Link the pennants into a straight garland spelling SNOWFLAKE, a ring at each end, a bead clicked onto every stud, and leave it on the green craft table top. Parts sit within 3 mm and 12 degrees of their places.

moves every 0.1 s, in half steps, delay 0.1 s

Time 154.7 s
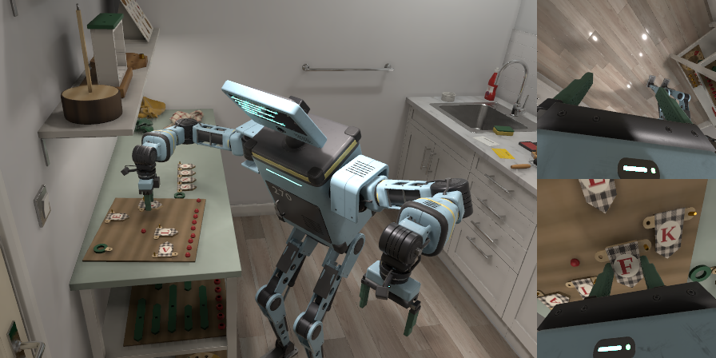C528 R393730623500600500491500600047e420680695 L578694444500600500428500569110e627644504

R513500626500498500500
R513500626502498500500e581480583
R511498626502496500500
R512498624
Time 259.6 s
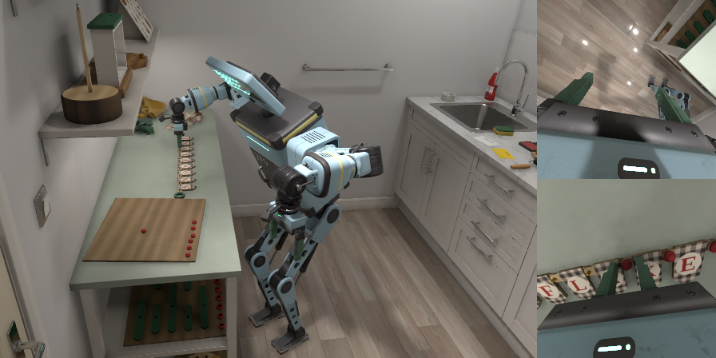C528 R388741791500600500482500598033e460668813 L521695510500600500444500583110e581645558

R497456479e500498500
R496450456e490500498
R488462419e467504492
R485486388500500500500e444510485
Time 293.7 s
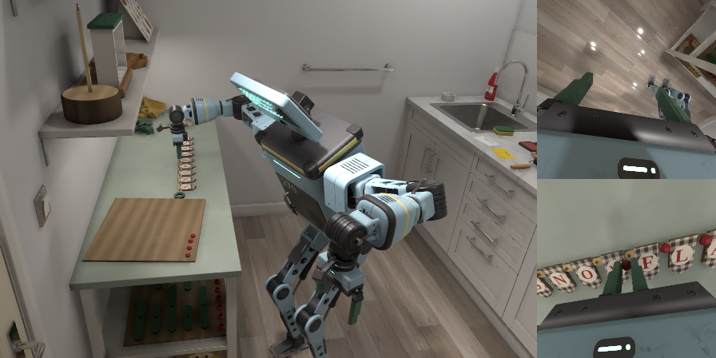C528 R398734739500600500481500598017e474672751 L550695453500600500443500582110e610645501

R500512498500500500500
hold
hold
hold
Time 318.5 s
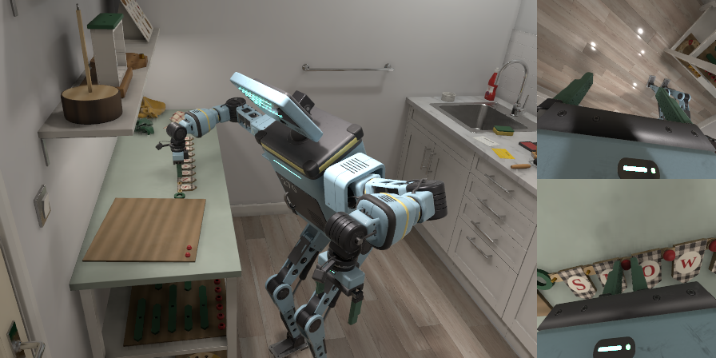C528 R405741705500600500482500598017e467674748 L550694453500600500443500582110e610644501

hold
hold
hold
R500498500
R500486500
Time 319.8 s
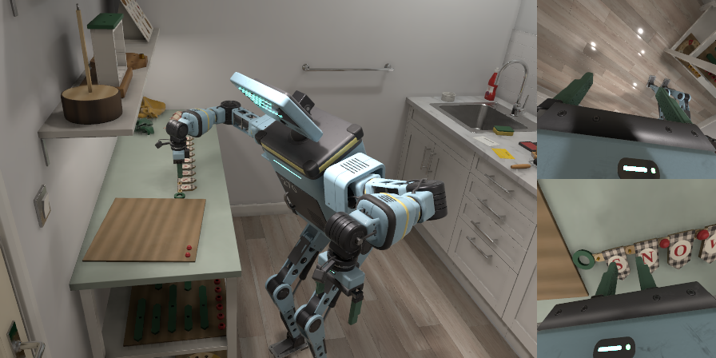C528 R411730683500600501482499598033e459676743 L550695453500600500443500582110e610644501

R528502373498500500500
R528502373e430522424
R530502373
R528498371500500502500
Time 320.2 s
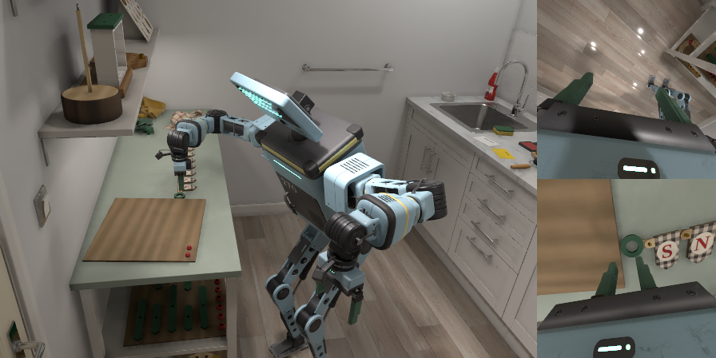C528 R417730656501600500482500598033e444683728 L550695453500600500443500582110e610644501

R530500373
R528500373
R528502373
R528502371e466508375
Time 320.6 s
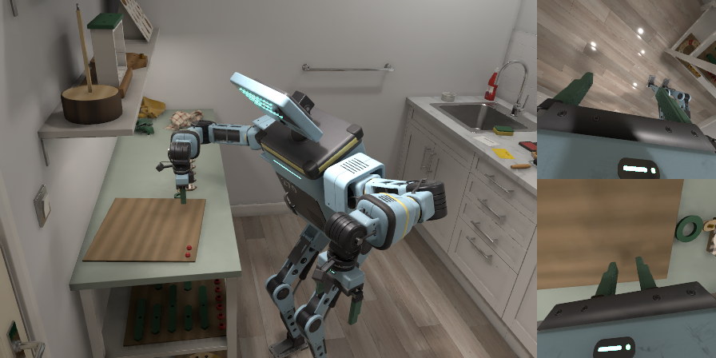C528 R424730629500600501482499598033e431688704 L550694453500600500443500582110e610644501

R530500373e477504380
R529500375e487504380
R529500375e496502376
R527502375e507498376
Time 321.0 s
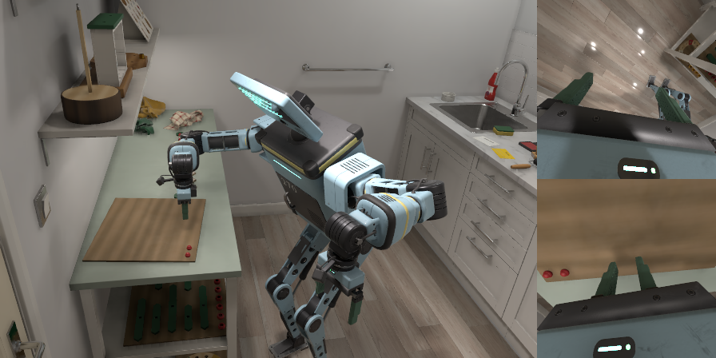C528 R431730602500600501482499598033e426689677 L550694453500600500443500582110e610644501

R527500375
R526504391
R521514410
R511520443
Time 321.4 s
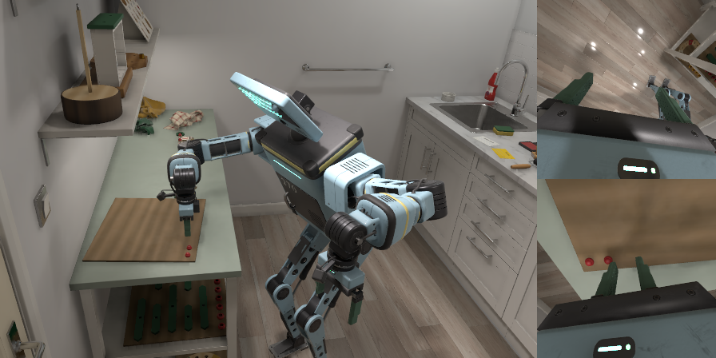C528 R438731576500600501482499598033e430689651 L550695453500600500443500582110e610644501

R504524474
R499518494
R500508500
hold
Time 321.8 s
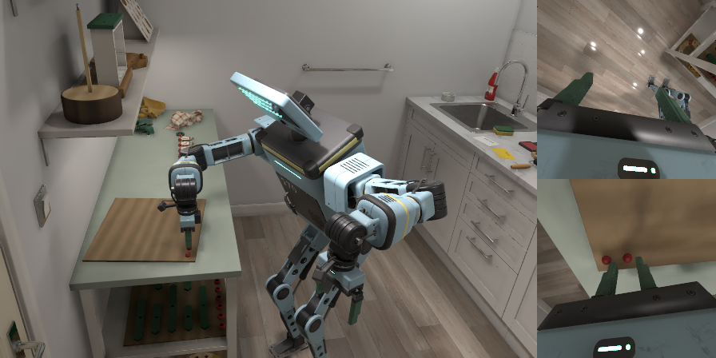C528 R440735568500600501482499598033e433690644 L550695453500600500443500582110e610644501

hold
hold
R500512502
R499524504
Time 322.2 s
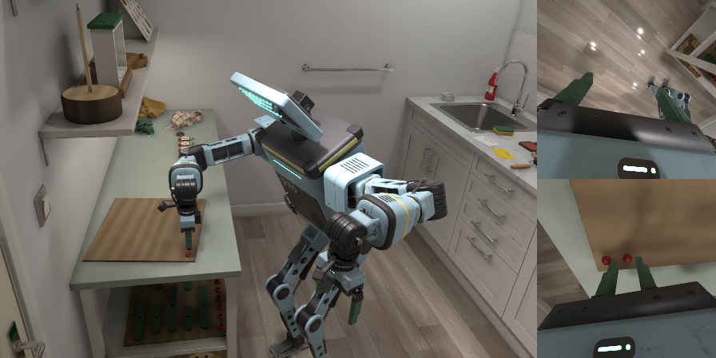C528 R440735568500600500482500598033e433691644 L550694453500600500443500582110e610644501

R499528504
R500526502
R500518502
hold
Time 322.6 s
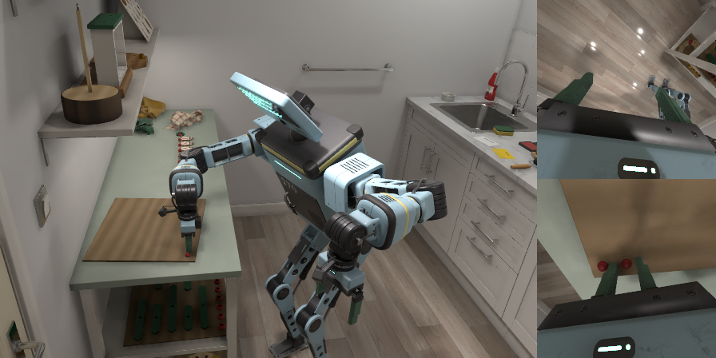C528 R440741569500600501482500598033e433693645 L550695453500600500443500582110e610644501

hold
hold
R500500500500500500468
hold
hold
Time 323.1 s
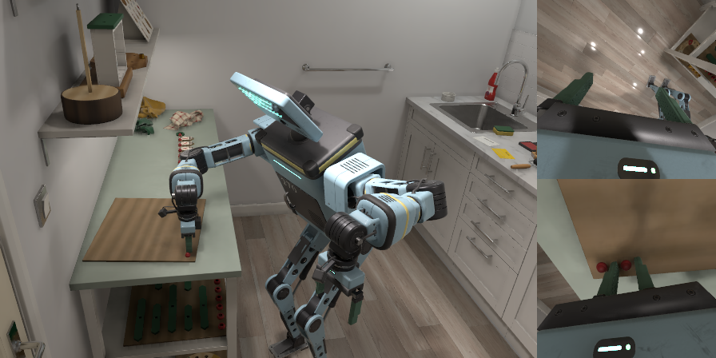C528 R440741569500600500482500598021e433694645 L550695453500600500443500582110e610644501

hold
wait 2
R500492500
R500478500
R498462510e492476508
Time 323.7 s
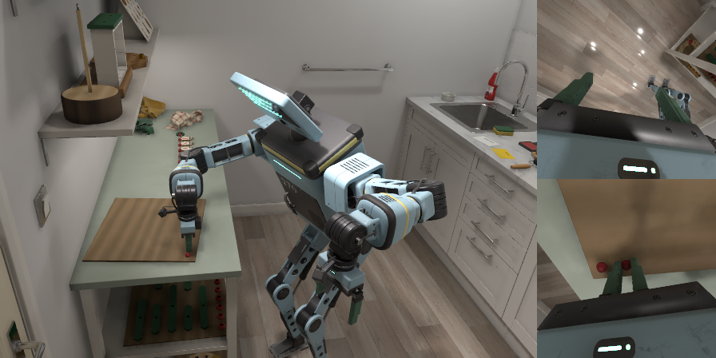C528 R440741569500600500482500598017e433694645 L550695453500600500443500582110e610644501

R494450527e486470525
R484454558
R476474593
R472492619
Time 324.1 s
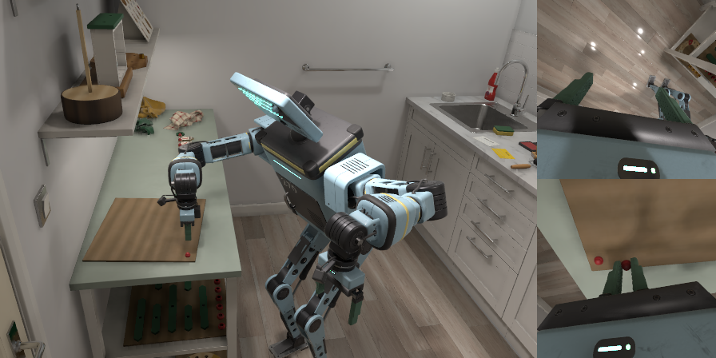C528 R438731575500600500482500598017e430689651 L550695453500600500443500582110e610644501

R470498627
R471500625e495496624
R471502625e505494627
R471502625e514492623
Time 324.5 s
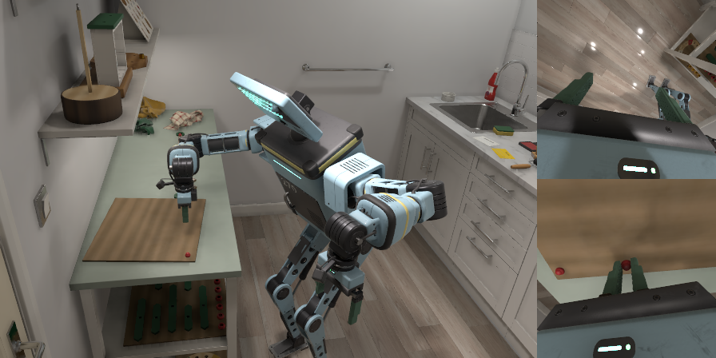C528 R431730601500600500482500598017e426689677 L550694453500600500443500582110e610644501

R469500624e523490619
R469498624e534486619
R471500625
R471500623
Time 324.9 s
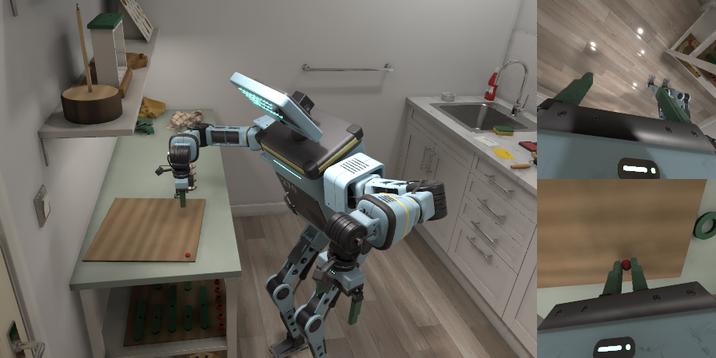C528 R424730627500600500482500598017e431687703 L550694453500600500443500582110e610644501

R471500625
R471500625
R469500624
R469498624
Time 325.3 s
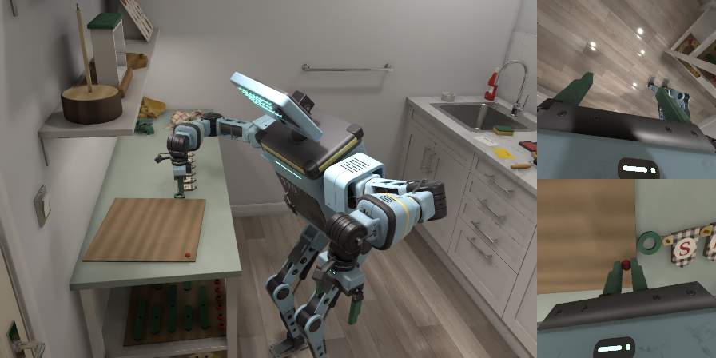C528 R417730654500600500482500598017e443683726 L550695453500600500443500582110e610644501

R471500623500500498500
R473506613
R477518595
R485526564502500500500
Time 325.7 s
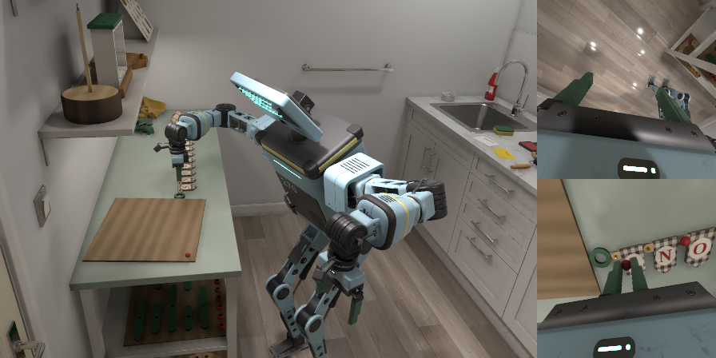C528 R410731679501600499481501598017e457677741 L550694453500600500443500582110e610644501

R493532529
R499526506
hold
hold
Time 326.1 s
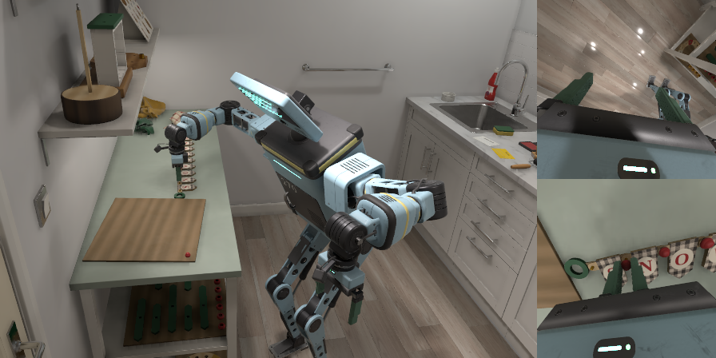C528 R408737688500600500482500598017e460676744 L550695453500600500443500582110e610644501

hold
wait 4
R500508500
R502514500
R502518500
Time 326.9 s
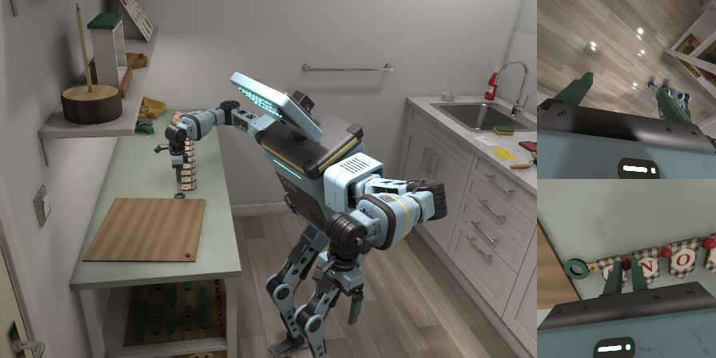C528 R408737688500600500482500598017e460676744 L550695453500600500443500582110e610644501

R500518500
R500518500
R500518500
R500518500
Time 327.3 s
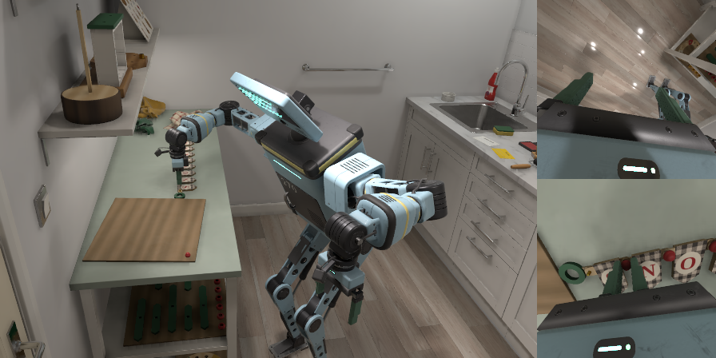C528 R408741688500600500482500598017e460676744 L550695453500600500443500582110e610644501

R500522500
R500522500
R500520500
R500514500
R500508500
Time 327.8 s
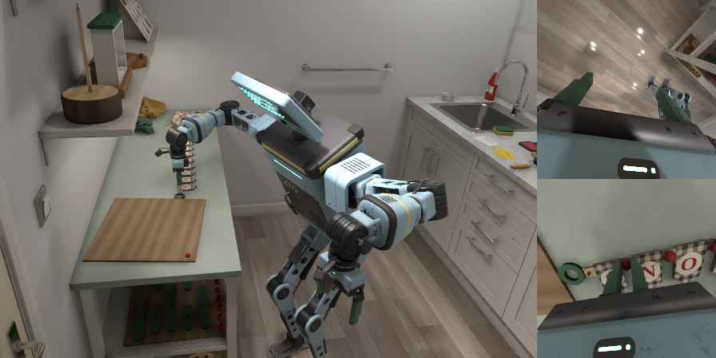C528 R408741688500600500482500598017e460676744 L551695453500600500443500582110e610644501

R500500500
R500494500
hold
hold
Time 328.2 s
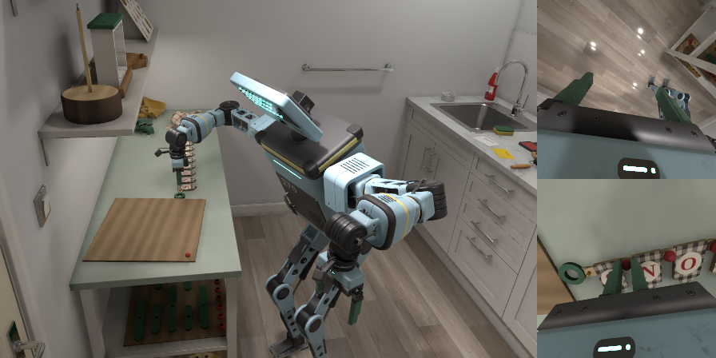C528 R408741688500600500482500598017e460676744 L550695453500600500443500582110e610644501

R500498500
R500498500
hold
hold
R500502500
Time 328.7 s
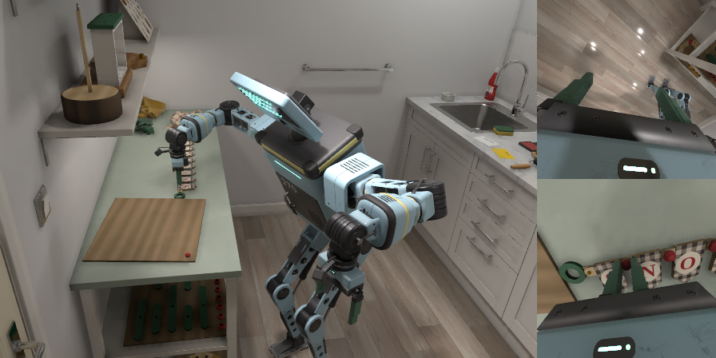C528 R408740688500600500482500598017e460676744 L550694453500600500443500582110e610644501

R500504500
hold
R500502500500500500516
hold
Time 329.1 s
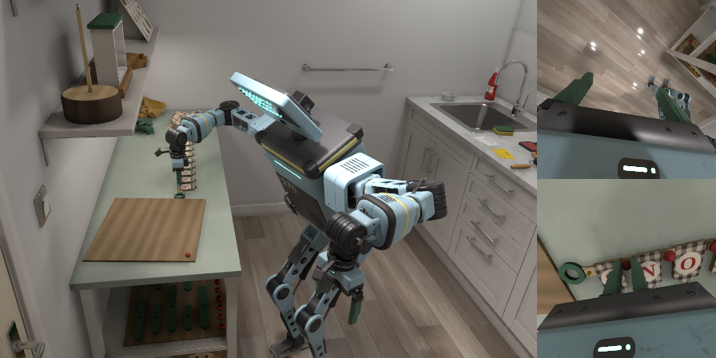C528 R408741688500600500482500598017e460676744 L550694453500600500443500582110e610644501

hold
hold
R500498500
R500486500
R499472498
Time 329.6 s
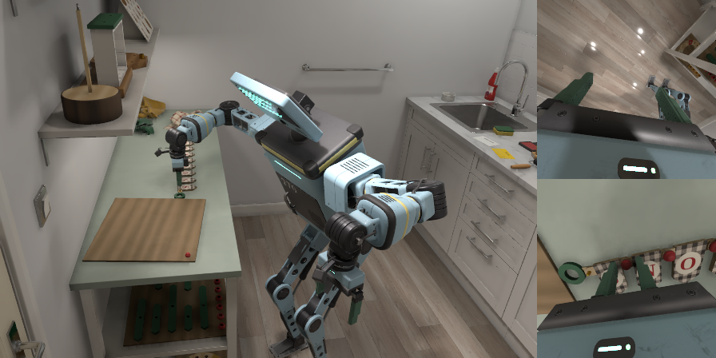C528 R408741688500600500482500598033e460676744 L550695453500600500443500582110e610644501

R502456484
R507448463
R517464428
R522484396
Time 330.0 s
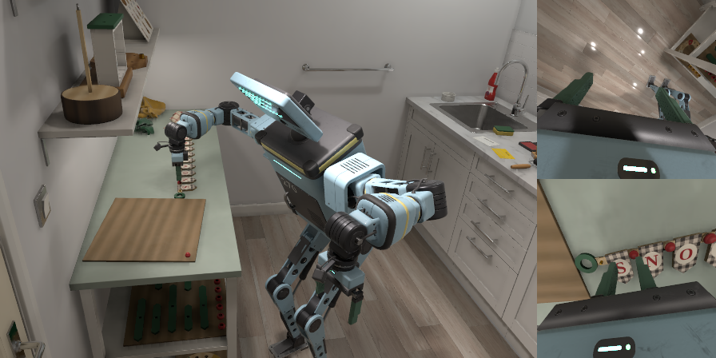C528 R409731682500600500482500598033e459676743 L550694453500600500443500582110e610644501

R526496381500500500500e433524443
R525500378
R525500378
R528502379
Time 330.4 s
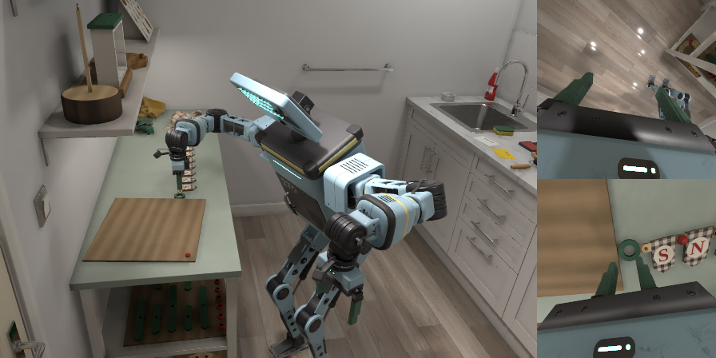C528 R415730657500600500482500598033e446681730 L550695453500600500443500582110e610645501

R527502379
R527500379
R527500379
R527500379e461510388
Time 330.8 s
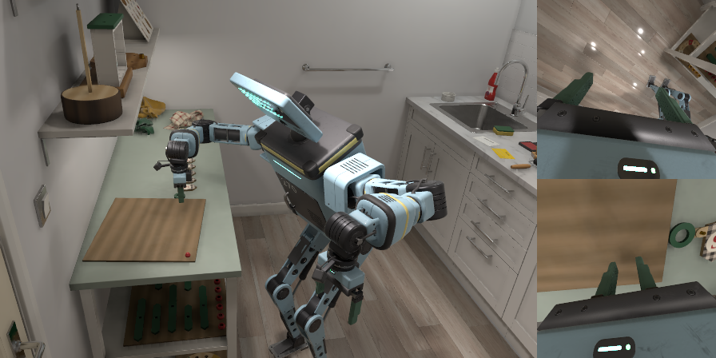C528 R422730631500600501482499598033e433687710 L550694453500600500443500582110e610644501

R527502379e469506386
R527500379e478506384
R528502379e487506382
R527500379498500501500
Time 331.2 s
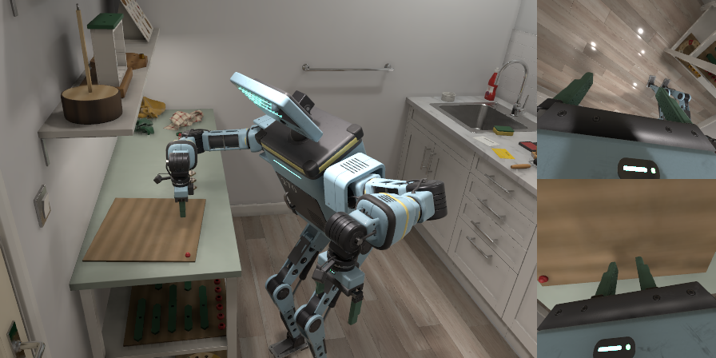C528 R428730606501600501482499598033e427689684 L550695453500600500443500582110e610644501

R527500379
R526500381
R526500381
R526500383e531488386
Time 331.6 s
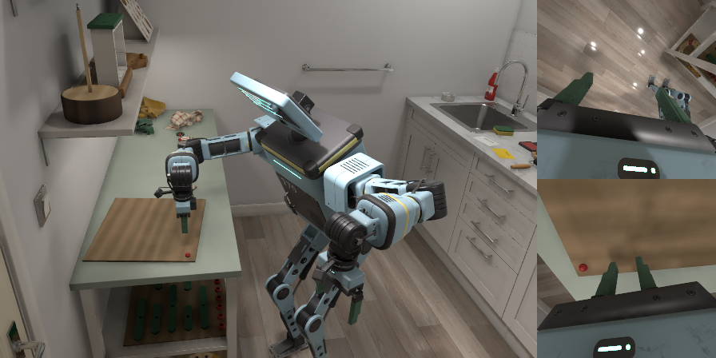C528 R435730580500600501482500598033e428689658 L550694453500600500443500582110e610644501

R522506396e534488401
R517512418
R510520449
R504524476
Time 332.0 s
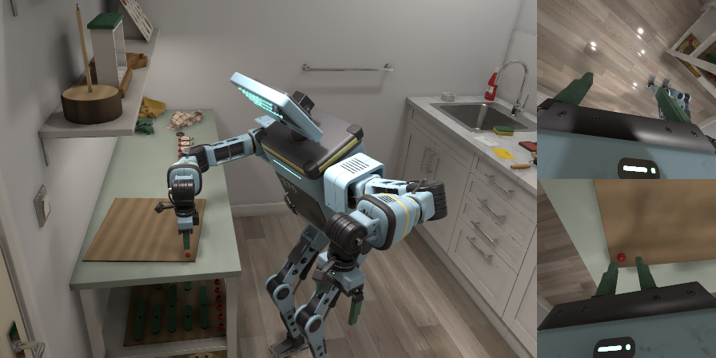C528 R440732560500600501482500598033e436688637 L550695453500600500443500582110e610644501

R499518496
hold
hold
hold
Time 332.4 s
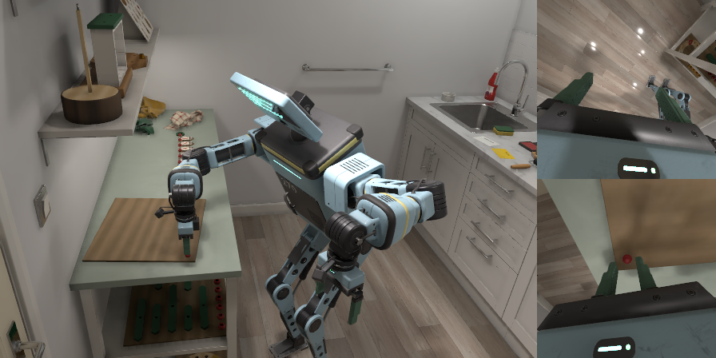C528 R440735558500600500482500598033e437689635 L550694453500600500443500582110e610644501

hold
R500512500
R501524502
R501530502
R501528502
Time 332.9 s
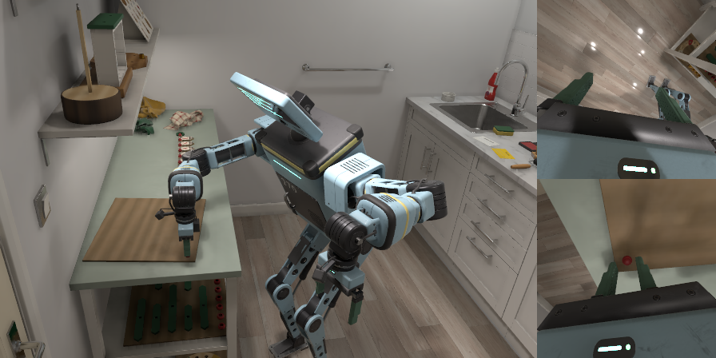C528 R440737558500600500482500598033e437691635 L550695453500600500443500582110e610644501

R500518500
hold
hold
hold
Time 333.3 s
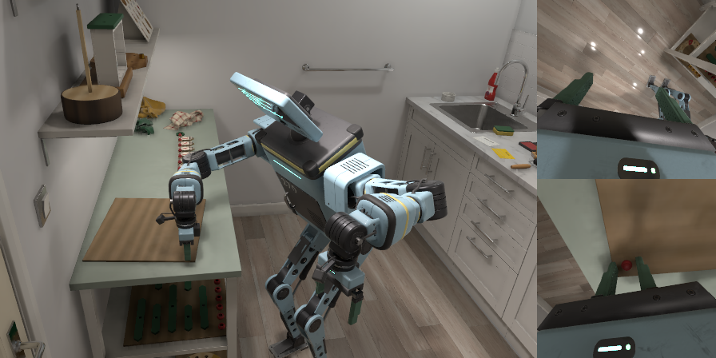C528 R440741558500600500482500598033e438693635 L550695453500600500443500582110e610644501

R500500500500500500468
hold
hold
hold
hold
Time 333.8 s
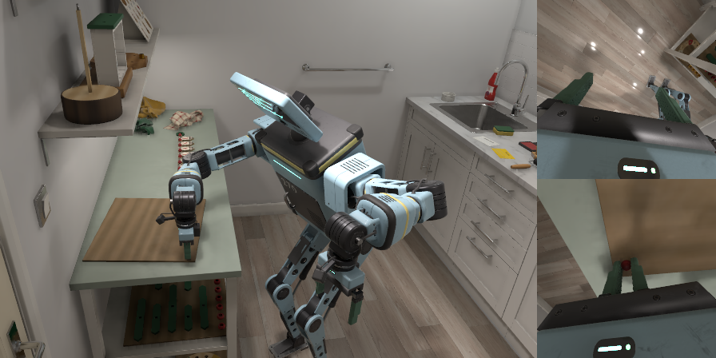C528 R440741558500600500482500598017e438693635 L550695453500600500443500582110e610644501

hold
R500492500
R500480500
R498464508500504500500
R495450521500508500500
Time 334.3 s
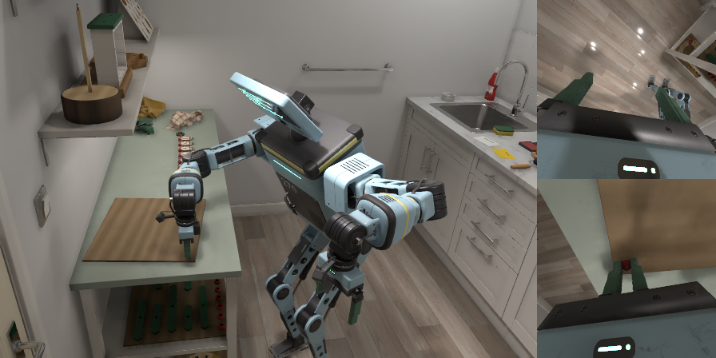C528 R440738558500600500482500598017e438692635 L550695453500600500443500582110e610644501

R488452551500520500500e475478545
R479472588500534500500e464490582
R472490610500544500500e463506606
R472500621500548498500e469510612
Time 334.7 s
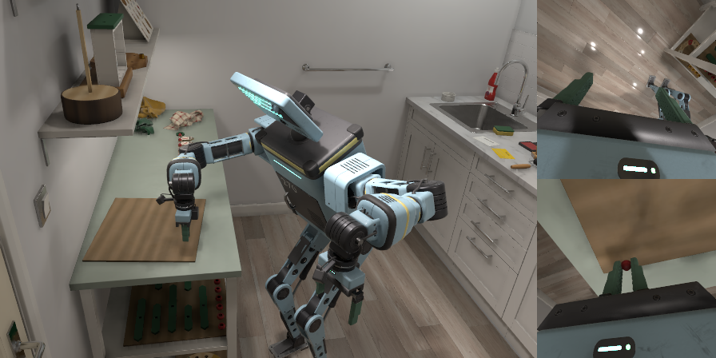C528 R437730572499600499500501600017e432688645 L550695453500600500443500582110e610644501

R473502621502548499500
R472500619502548499500
R472500619500548498500
R472502621500548500500
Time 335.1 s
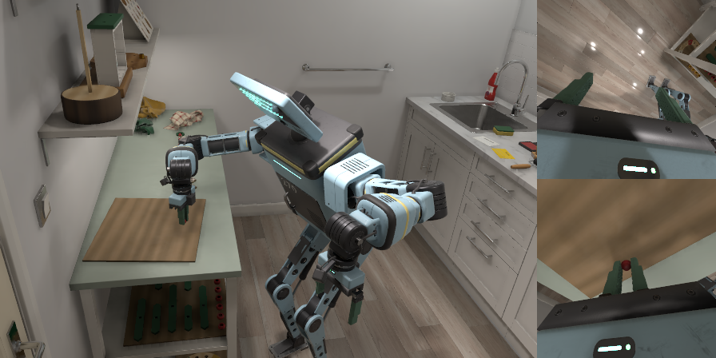C528 R430730597500600500535500594017e427690670 L550695453500600500443500582110e610645501

R472500621502548500500
R472500621502548499500e521488618
R472500619500548498500
R472500619500548500500
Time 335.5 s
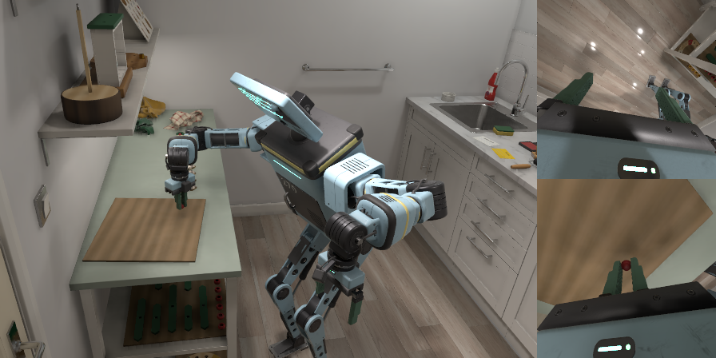C528 R423730623500600500566500575017e429690695 L550694453500600500443500582110e610645501

R474500619502548500500
R472500621502546500500
R472500619500546500500
R472500617500546500500
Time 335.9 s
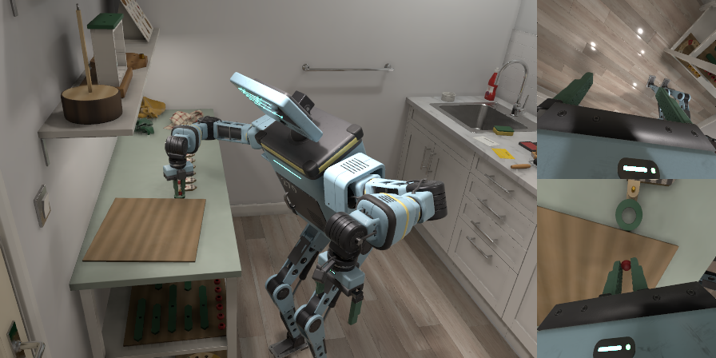C528 R417730648500600500588500548017e438687719 L550695453500600500443500582110e610644501

R475506607502542500500
R479520588502534500500
R487528556500524500500
R494530525
